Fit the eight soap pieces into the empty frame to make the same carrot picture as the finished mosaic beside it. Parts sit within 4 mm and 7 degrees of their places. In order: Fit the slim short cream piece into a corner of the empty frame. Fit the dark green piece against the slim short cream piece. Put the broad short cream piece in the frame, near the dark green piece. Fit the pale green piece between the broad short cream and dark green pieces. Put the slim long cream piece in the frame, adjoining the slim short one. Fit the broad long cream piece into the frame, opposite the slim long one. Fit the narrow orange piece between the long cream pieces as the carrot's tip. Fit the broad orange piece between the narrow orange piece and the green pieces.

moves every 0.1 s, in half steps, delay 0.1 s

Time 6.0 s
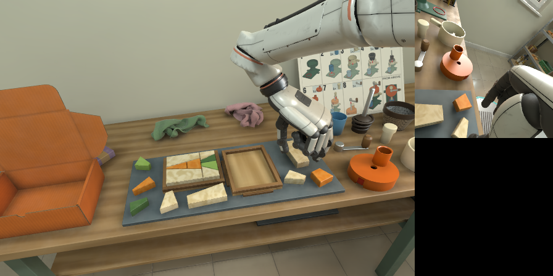C537 R554609374500600500587500451038t522525677i522607678m509562605r486557594l470555585e564510297

R503504499
R503518499e499518502
R503536499e499536502
R503546499e499544502
R501546498e499542502
R501542498e499542502
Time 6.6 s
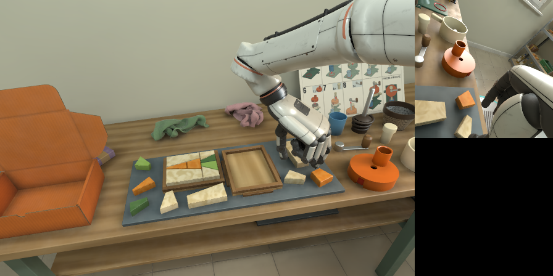C537 R555616374500600500587500451038t522525677i522607678m509562605r486557594l470555585e564516297

R503530499e501540498
R503514499e501528496
hold
hold
hold
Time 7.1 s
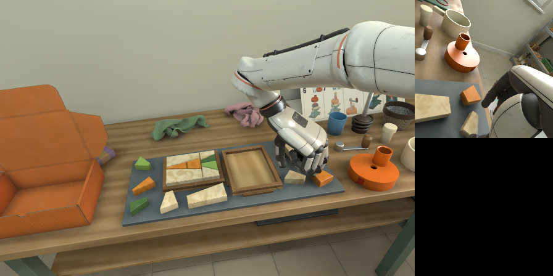C537 R555623374500600500587500451038t522525677i522607678m509562605r486557594l470555585e564524297

hold
R503516503500502500500
R506532508
R504536506
R502526501t500504500i500497500
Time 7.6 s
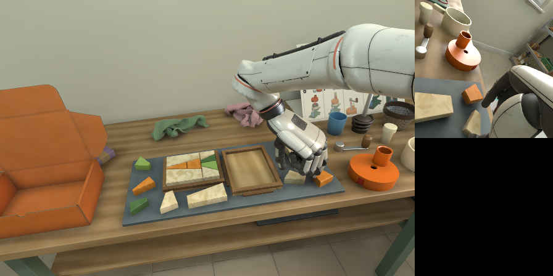C537 R555627375500600500587500450038t522525677i522607678m509562605r486557594l470555585e563525299

R500518500t500506500i500495500
R500510500500500500500
Rt500505500i500495500
Rt500504500i500495500
R503498499t500504500i500495500
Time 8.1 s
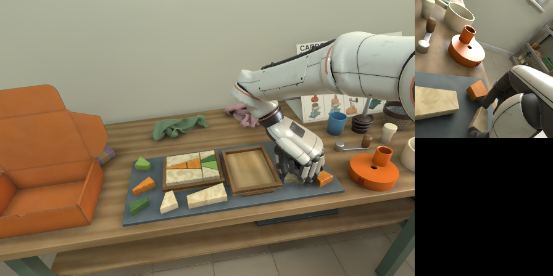C537 R555631376501600500587499450029t522531677i522602678m509562605r486557594l470555585e562526301

Rt500501500i500498500
Rt500505499i500495499m500500498r500500498l500500498
Rt501510498i501491498m500499495r500500496l500500496
Ri501490498r500500496l501500496
R501490498m500500495r500500496l501501496
R500480500t500508499i500492499m500500495r500500496l501501496
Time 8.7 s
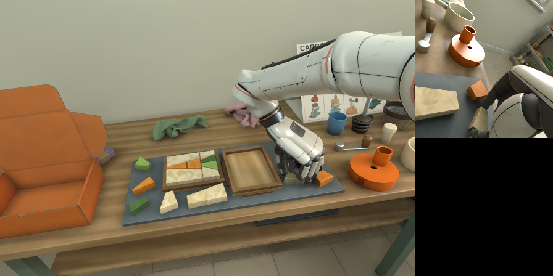C537 R555631376500600500587500450025t522533677i522599678m509561601r486557590l470555582e562526301

R495462502500492500500t500507499i500493499r500500496
R490454505500480500500m500500496r500501496l500501497
R479464512500466500500t501506499i501494499m500500496r500501496l500501497
R468482518500454500500m500501497
R460492522500442500500m500502498r499502498l500501498
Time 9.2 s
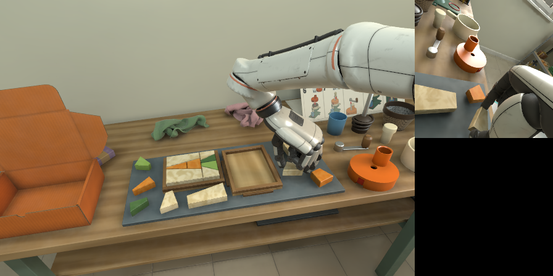C537 R551623378500600499594500467026t521533677i521600678m509561594r486557584l470557576e563525296

R458492523502436501500m500502500l500501500
R457492525502432501500t500505499r499502500
R457492525502432501500m500500501
R455494524502432501500r500500501
R455494524502434501500i500495499l501499501
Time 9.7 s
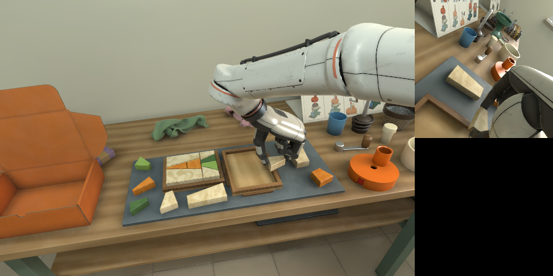C537 R540621384501600499598500522027t521533677i522599678m509563593r486559583l469558575e563523291

R455496524501434503500m500500501
R457498525503434503500
R457500525503432503500
R455500524503432503500
R457500525503432503500
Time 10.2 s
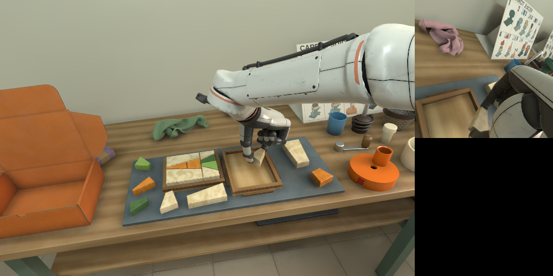C537 R528621391501600499566500575027t521533677i521600678m509563594r486559584l470558576e566521285

R457502525503434503500
R457502525501434503500
R459504526501436503500
R461506524503440503500
R467506520502448505500
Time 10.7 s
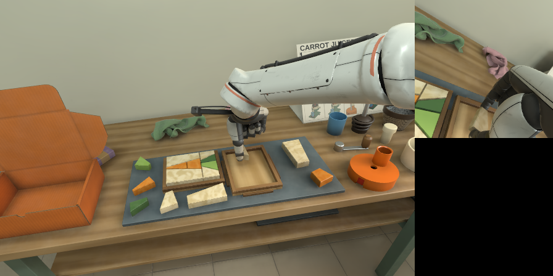C537 R516622398502600498510501600027t521533677i521600678m509563594r486559584l470558576e568521283

R478506513502464505500
R488504509502478505500
R497502503501490503500
hold
hold
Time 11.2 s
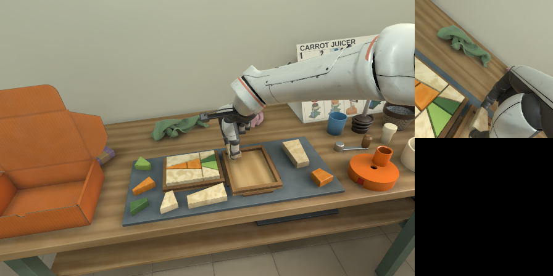C537 R510624402501600500479501598027t521533677i521600678m509563594r486559584l470558576e568522286

R501504496501502503500
R500510494
R501512496
R501510498
R501508498
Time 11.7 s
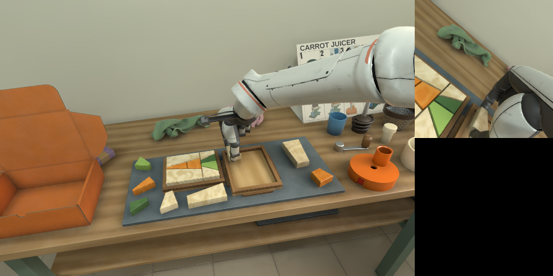C537 R510626402500600500480500598027t521533677i521600678m509563594r486559584l470558576e568522286

R500508500t500504499i501496499
R499506502t500501500i500499500
R497502503t500499500i500501500
Rt500499500i500501500
Rt500498500i500502500
